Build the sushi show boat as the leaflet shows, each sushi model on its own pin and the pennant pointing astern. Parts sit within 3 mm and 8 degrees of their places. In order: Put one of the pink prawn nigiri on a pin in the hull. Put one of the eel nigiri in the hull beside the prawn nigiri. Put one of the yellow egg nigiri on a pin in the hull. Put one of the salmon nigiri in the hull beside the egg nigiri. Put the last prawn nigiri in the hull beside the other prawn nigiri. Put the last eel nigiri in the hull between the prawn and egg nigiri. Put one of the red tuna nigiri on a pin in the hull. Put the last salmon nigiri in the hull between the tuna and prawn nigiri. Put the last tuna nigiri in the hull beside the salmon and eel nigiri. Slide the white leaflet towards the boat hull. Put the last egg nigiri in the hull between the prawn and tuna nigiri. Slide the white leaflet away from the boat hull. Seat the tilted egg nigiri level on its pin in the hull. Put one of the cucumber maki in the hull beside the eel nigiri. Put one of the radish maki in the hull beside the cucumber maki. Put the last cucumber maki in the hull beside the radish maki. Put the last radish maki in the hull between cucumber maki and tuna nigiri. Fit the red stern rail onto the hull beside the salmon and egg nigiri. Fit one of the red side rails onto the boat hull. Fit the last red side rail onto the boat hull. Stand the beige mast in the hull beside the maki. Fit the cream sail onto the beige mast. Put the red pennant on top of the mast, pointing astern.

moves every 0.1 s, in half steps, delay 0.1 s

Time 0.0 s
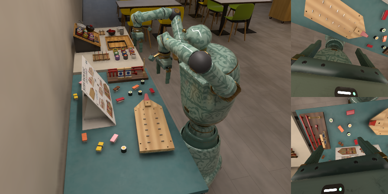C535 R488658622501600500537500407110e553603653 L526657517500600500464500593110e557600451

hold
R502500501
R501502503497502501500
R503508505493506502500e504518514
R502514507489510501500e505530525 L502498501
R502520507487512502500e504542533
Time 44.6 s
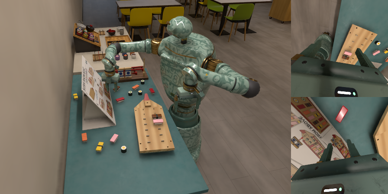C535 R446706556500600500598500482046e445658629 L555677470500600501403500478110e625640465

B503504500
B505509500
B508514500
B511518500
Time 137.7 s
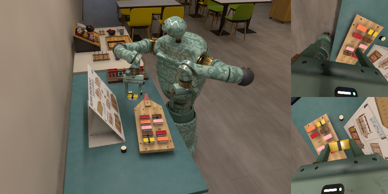C535 R491682496497590456400500506061e461646584 L551679483500600501403501475110e623633482

R595566457500484500500
R594570461498484499500
R591578466498484499500
R587584471500486500500
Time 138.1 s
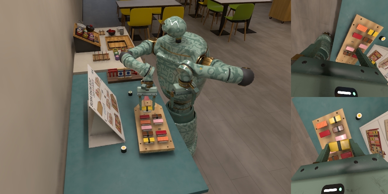C535 R511697487503590456400500494061e472655574 L551679483500600501403501475110e623633482

R577588482500488500500e551560472
R565588493497492501500
R543574503498494499500
R521552507
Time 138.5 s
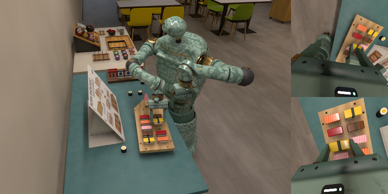C535 R525713485505590456401500488061e480664570 L552679483500600501403501475110e623633482

R506528506
hold
hold
hold
R498500499
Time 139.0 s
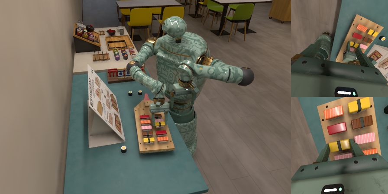C535 R526718486506590456401500487061e481669570 L552679483500600501403501475110e623633482

R497502495
R500504494
R501506498
R500508500
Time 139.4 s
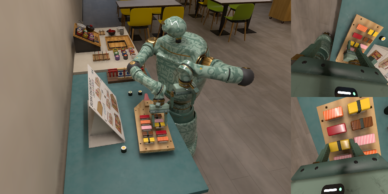C535 R526719485506590456401500487061e482669570 L552679483500600501403501475110e623633482

R499510502
R499510502
R502510501
R500510500499500502500
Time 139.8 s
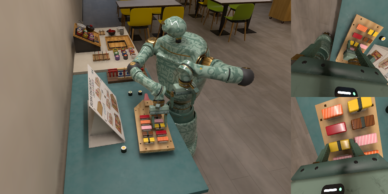C535 R526722485506590456401500487061e482671570 L552679483500600501403501475110e623633482

R500510500
R499506502
hold
hold
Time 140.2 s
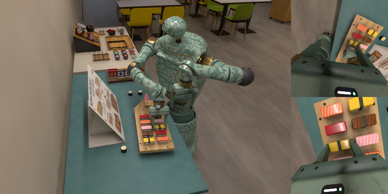C535 R526723485506590456401499486061e483671570 L552679483500600501403500475110e623633482

hold
R499500502500500500510
R499496502500500500507
R502474501
R506452508501494498500
R525446541500474494500
R539456582499454489500
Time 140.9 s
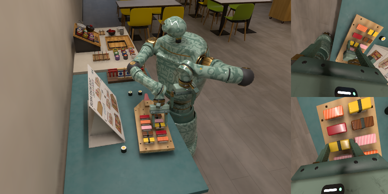C535 R527718485507590456401500485061e482668570 L551679483500600501403501475110e623633482

R528468610498446487494
R507478624500448487489
R490486631504452489500
R480490630506458489494
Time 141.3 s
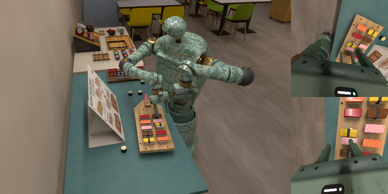C535 R531711506527588461412506452057e466668581 L551679483500600501403500475110e623633482

R470492629506462489500
R463494625506468489495e436518597
R456494625506474489500
R453496623506478487500
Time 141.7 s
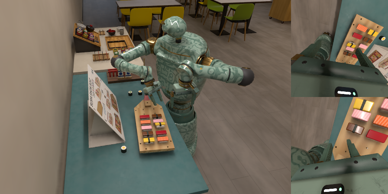C535 R525709532542586473429513431046e450671599 L552679483500600501403500475110e623633482

R447496620506484487500
R445496615509490486500
R438494615509498484500
R435494612507504483500
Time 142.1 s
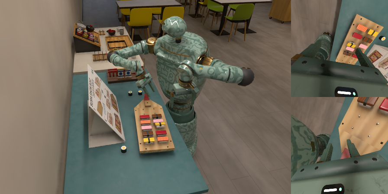C535 R513709556552583481438522424046e441672625 L551679483500600501403500475110e623633482

R429494605506512481500
R421492597503522476500
R411490581500532473500
R401488567496540473500
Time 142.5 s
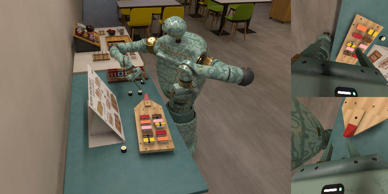C535 R498707578562576479436533431046e441670659 L551679483500600501403500475110e623633482

R389488553491544474500
R383490538487546475500
R376496526483546480500
R373500518482544484500
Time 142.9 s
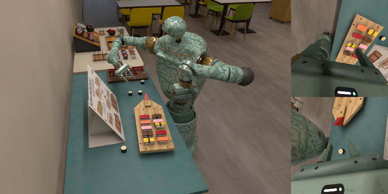C535 R472705589564559451424544453046e454659688 L552679483500600501403500475110e623633482

R372504512479542487500
R374512508478540491500
R376522501480538491500
R387530493482534492500
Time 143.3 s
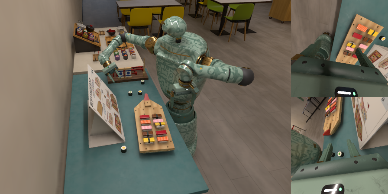C535 R445707592551544426416546470046e455659689 L551679483500600501403500475110e623633482

R416536486483524493500
R449534482487514494500
R480520485495508496500
R496506492
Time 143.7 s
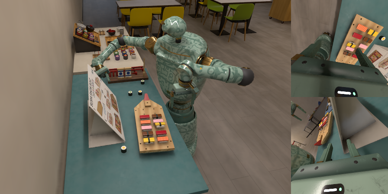C535 R429713589541534415415548478046e453664685 L551679483500600501403501475110e623633482

R503500499
hold
hold
hold
hold
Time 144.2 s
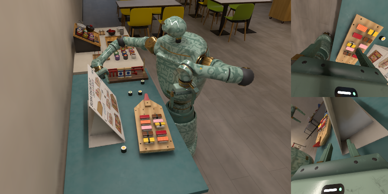C535 R429714588540533415415548479046e452665684 L551679483500600501403501475110e623633482

R503498499
hold
hold
hold
R515512486498500499500
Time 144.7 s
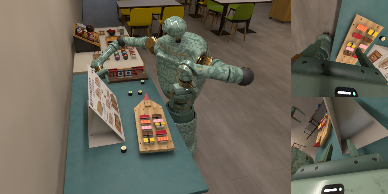C535 R429714588540533415415548479046e452665684 L551679483500600501403501475110e623633482

R531524470498500499476
R535528455
R529522448e487518475
R520516456
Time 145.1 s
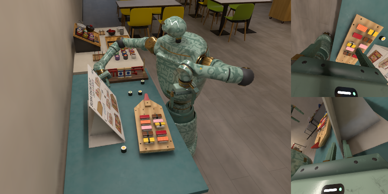C535 R435719580540532414415548479022e451668681 L551679483500600501403501475110e623633482

R513510471
R508506488
hold
hold
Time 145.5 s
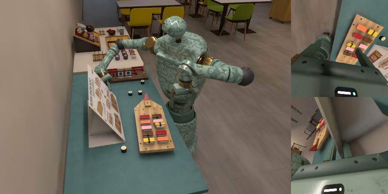C535 R437720576540532414415548479022e450670679 L551679483500600501403501475110e623633482

R499498502500500500478
hold
hold
R500500500
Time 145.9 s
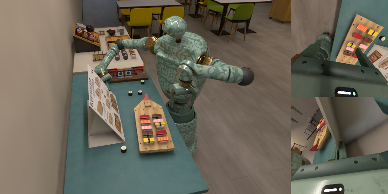C535 R437720576540532414416549479003e450670679 L552679483500600501403501475110e623633482

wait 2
R495500509
R490500520
R483500534
R477498545
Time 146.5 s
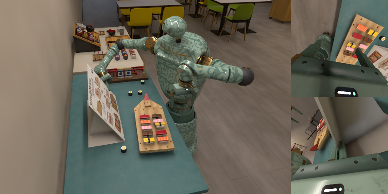C535 R436720577541532415416550479003e450670679 L552679483500600501403501475110e623633482

R469498557
R467498563
R464498568
R466496569
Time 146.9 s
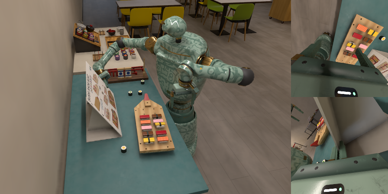C535 R430720588541533415416549479003e452667683 L551679483500600501403501475110e623633482

R464496568
R467496565
R469496559
R473496552
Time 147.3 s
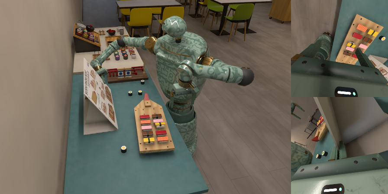C535 R423720603541533415416549478003e453665685 L551679483500600501403501475110e623633482

R479496540
R485496529
R493496515496502501500 L502500501
hold
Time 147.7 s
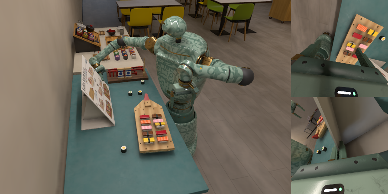C535 R418720612541534415415549479003e453665686 L551679483500600501403501475110e623633482

hold
hold
R501496498496500501537 L487502507498514499491
L475506511498530499482
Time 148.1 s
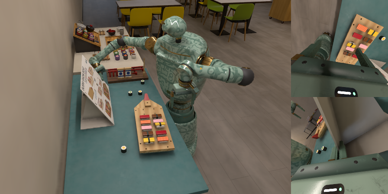C535 R418720612540534415415549480003e453665686 L551679483500600501403501475110e623633482

L466512514496548499500
L464518514494560498491
L466520514494568498500
L471518512494568498491
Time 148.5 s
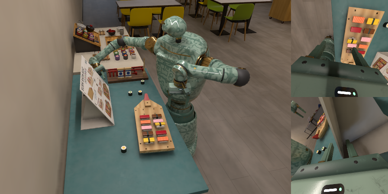C535 R418720612540532414415548479040e453665686 L544683486501600497401502513083e614634479

L475518511495570496500
R501500503 L478518510495570496500
R497496510 L479520508495568494500
R493492517 L481518507494568494500
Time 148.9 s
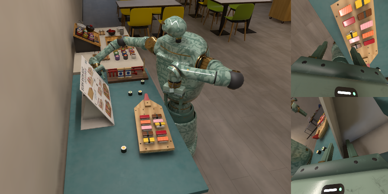C535 R418720612540532414415548479040e453665686 L539687488501600493420506560074e608638478

R487488529 L481518509494570494500
R483484541 L482518509494570492500
R479478552 L483518507495570490500
R478474556 L484518505495568490500
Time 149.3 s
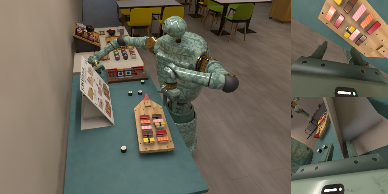C535 R414717619540532414415548479040e454664686 L535691490502599487460512591074e602642476

R494466546 L484520505497568491500
R511462531 L486520506495568490500e476532497
R519462521 L486520506495568488500
R516470516 L486522506495568488500
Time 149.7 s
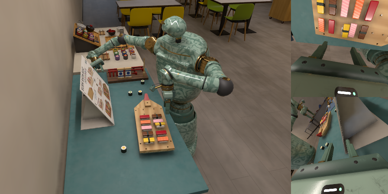C535 R413712628540532414415548479040e455661689 L531695491502599484504516599074e599646476

R510482509 L484522505496568486500
L486524506496568486500
L486526506495568484500
L487528507495568484500
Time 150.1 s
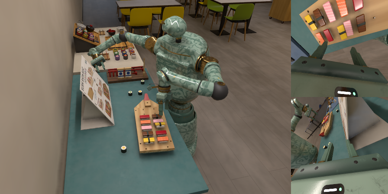C535 R415708630540532414415548479040e457657692 L528700492503598479558515580074e592654476

L488528505495566484500e478542503
L488532505495568482500
L489538503497566482500
L490544505497562482500
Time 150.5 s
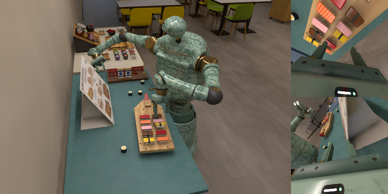C535 R415708630540532414415548479040e457657692 L525707493504596474590508542074e588663477

L495544503496548486500
L497536501499532491500
L500520500
L502508501500504500500
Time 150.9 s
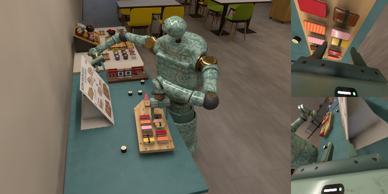C535 R415708630540532414415548479040e457657692 L523715493504596472599500513074e587670478

hold
hold
L503522490
L505542483
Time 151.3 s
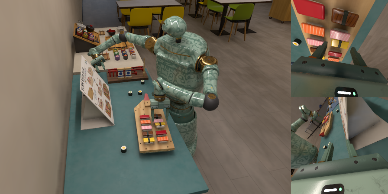C535 R415708630540532414415548479040e457657692 L524716494503596471599500512074e587670478

L507544483e517544507
L504530489
hold
L501504498
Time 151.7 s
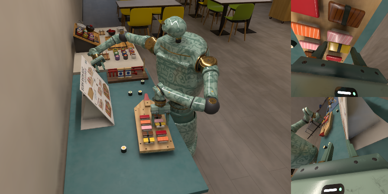C535 R415708630540532414415548479040e457657692 L524724490504596472599500512074e590678479

L502500501
L502500501500500500482
hold
hold
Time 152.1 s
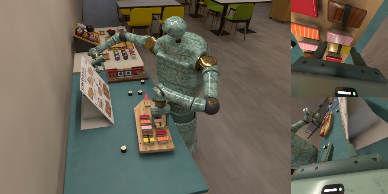C535 R415708630540532414415548479040e457657692 L525725490504596472599500512061e590678479

hold
hold
L502498501500500500494
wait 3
L500490500
L499480497502500501500
L497478495512500502500
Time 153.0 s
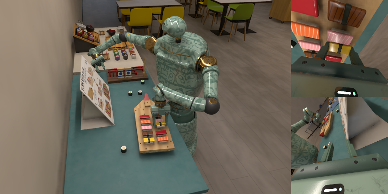C535 R415708630540532414415548479040e457657692 L525723490503596472599500512061e590678479

L499482491524500503500
L498488487532500504500
L496494486537500503500
L496500486535500503500
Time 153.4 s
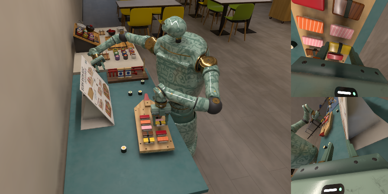C535 R415708630540532414415548479040e457657692 L524720488502599489599500512061e593676478

L497502489529502503500
L499502496
L501500498504500501500
hold
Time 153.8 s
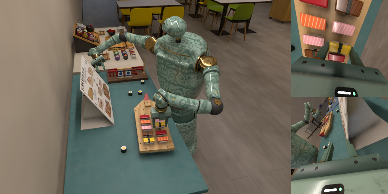C535 R415708630540532414415548479040e457657692 L523721486500600506599499511061e595678479

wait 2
L500502500
L500504500
L500506500
L500508500
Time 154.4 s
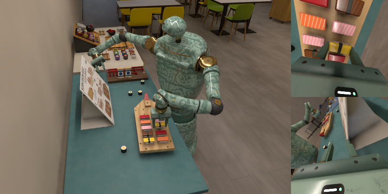C535 R415708630540532414415548479040e457657692 L523721486500600506599499511061e595679479

L501510503
L501510503
L500508500
L501508498
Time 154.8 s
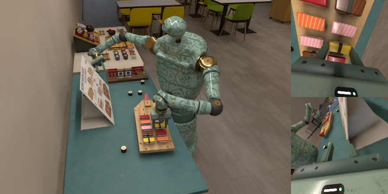C535 R415708630540532414415548479040e457657692 L523723486500600506599499511061e595680479

L502510501
L502510501
hold
hold
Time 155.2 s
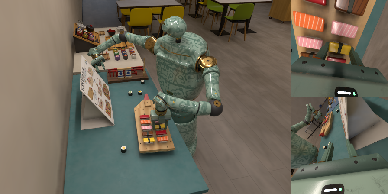C535 R415708630540532414415548479040e457657692 L523725486500600506599499511061e595681480

L500500500500500500510
L500500500500500500508
hold
hold
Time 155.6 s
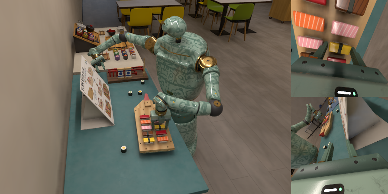C535 R415708630540532414415548479040e457657692 L523726486500600506599499511069e595681480

hold
L502494501
L502490501
L501484498
L501478498
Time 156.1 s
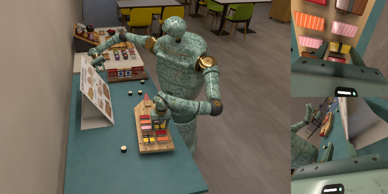C535 R415708630540532414415548479040e457657692 L523724486500600506599499511069e595681480

L501472498
L500466500
L502454501
L507440498
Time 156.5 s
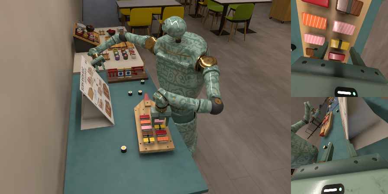C535 R415708630540532414415548479040e457657692 L523717486500600506599499511069e594675478

L525418489498500499500
L545404478494500500500
L573416469494500500500e563448493
L589444463494500500500
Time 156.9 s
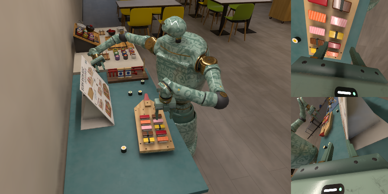C535 R415708630540532414415548479040e457657692 L532699482500600502599500511069e602664476

L577484468
L551514478496500499500
L524518491
hold
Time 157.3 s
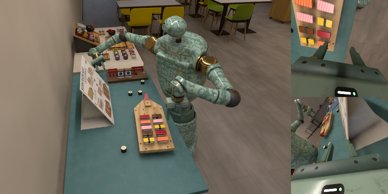C535 R415708630540532414415548479040e457657692 L543699477500600500599500511069e614663477

L502500501
hold
hold
R502490501 L502492501
R502478501e503484503 L502478501e505470504
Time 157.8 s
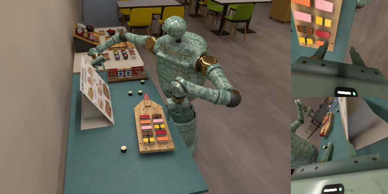C535 R415707630540532414415549479040e457657692 L544699477500600500599500511069e614663477

R502464501e503472503 L502462501e506450508
R501452503499500502500e505462504 L501450503499500502500e505438510
R501446503e507460504 L501446503e503440509
R500444500e507460504 L500444500e503440509
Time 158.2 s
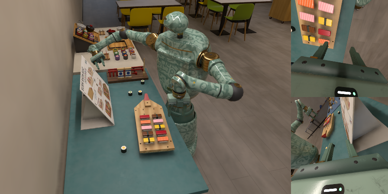C535 R415699630540532414415548479040e458652692 L544691477500600500599501511069e614654478

R500446500e505462504 L500446500e501444509
R502456501e504468501 L502456501e501452509
R502460501e504472501 L502460501e501456509
R500460500e504472501 L500460500e501456509
